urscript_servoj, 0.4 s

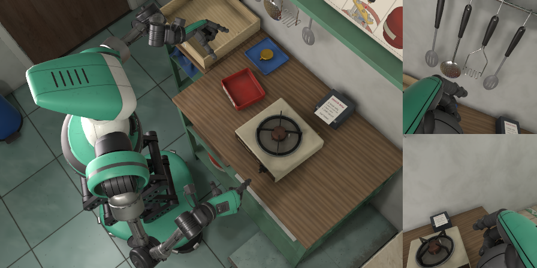R joints 3 38 50 137 84 -89 45, 379 -310 379, 27 70 -66, 96 -25 12, 72, tips 15 -12 123, 15 105 124, 6 44 75, -10 40 66, -21 39 60. L joints 83 42 -38 133 43 -115 127, 477 137 489, 64 -49 -59, -59 -81 4, 71, tips 15 12 123, 15 -104 124, 6 -44 75, -10 -40 68, -21 -39 60. Torso joints 244. Base. Camera 317 -731 1671, 1 43 -90, 96 -25 -11
servoj([0.0484, 0.6659, 0.8805, 2.3920, 1.4670, -1.5498, 0.7831]) # right
rq_move(64) # right
set_thumb([0.015, -0.012, 0.123]) # right
set_index([0.015, 0.105, 0.124]) # right
set_middle([0.006, 0.044, 0.075]) # right
set_ring([-0.010, 0.040, 0.066]) # right
set_little([-0.021, 0.039, 0.060]) # right
servoj([1.4412, 0.7393, -0.6627, 2.3200, 0.7454, -2.0024, 2.2227]) # left
rq_move(66) # left
set_thumb([0.015, 0.012, 0.123]) # left
set_index([0.015, -0.104, 0.124]) # left
set_middle([0.006, -0.044, 0.075]) # left
set_ring([-0.010, -0.040, 0.068]) # left
set_little([-0.021, -0.039, 0.060]) # left
set_torso([0.244])
set_base([0.000, 0.000, 0.0000])

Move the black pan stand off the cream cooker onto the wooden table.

servoj([0.0489, 0.6666, 0.8855, 2.4095, 1.4685, -1.5536, 0.7965]) # right
set_index([0.015, 0.106, 0.124]) # right
set_little([-0.021, 0.038, 0.060]) # right
servoj([1.4325, 0.7550, -0.6444, 2.3338, 0.7576, -2.0009, 2.2227]) # left
set_index([0.015, -0.106, 0.124]) # left
set_ring([-0.010, -0.040, 0.066]) # left
set_base([0.021, -0.059, -0.1226])
